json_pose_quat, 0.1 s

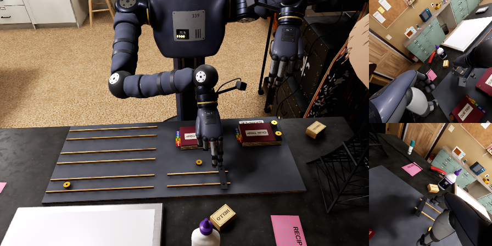R 597 58 842, 2 3 -100, 100 2 2, 95, tips 15 -8 124, 23 100 126, 6 103 125, -10 41 63, -21 39 58. L 528 220 1049, 0 0 -100, -97 25 0, 26, tips 15 -26 124, 24 -67 125, 7 -67 125, -10 -41 66, -21 -39 60. Base. Camera 1180 -25 1491, -74 -1 -68, 2 100 -4
{"right": {"position": [0.597, 0.058, 0.842], "rotation": [0.004, -0.699, -0.715, -0.018], "gripper": 0.095, "thumb": [0.015, -0.008, 0.124], "index": [0.023, 0.100, 0.126], "middle": [0.006, 0.103, 0.125], "ring": [-0.010, 0.041, 0.063], "little": [-0.021, 0.039, 0.058]}, "left": {"position": [0.528, 0.220, 1.049], "rotation": [0.000, -0.612, 0.791, 0.001], "gripper": 0.026, "thumb": [0.015, -0.026, 0.124], "index": [0.024, -0.067, 0.125], "middle": [0.007, -0.067, 0.125], "ring": [-0.010, -0.041, 0.066], "little": [-0.021, -0.039, 0.060]}, "base": [0.000, 0.000, 0.000]}

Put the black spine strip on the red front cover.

{"right": {"position": [0.638, 0.072, 0.831], "rotation": [-0.006, -0.704, -0.710, -0.009], "gripper": 0.096, "thumb": [0.015, -0.009, 0.124], "index": [0.024, 0.103, 0.126], "middle": [0.006, 0.102, 0.125], "ring": [-0.010, 0.041, 0.064], "little": [-0.021, 0.039, 0.059]}, "left": {"position": [0.528, 0.221, 1.048], "thumb": [0.015, -0.027, 0.124], "index": [0.024, -0.068, 0.126]}}
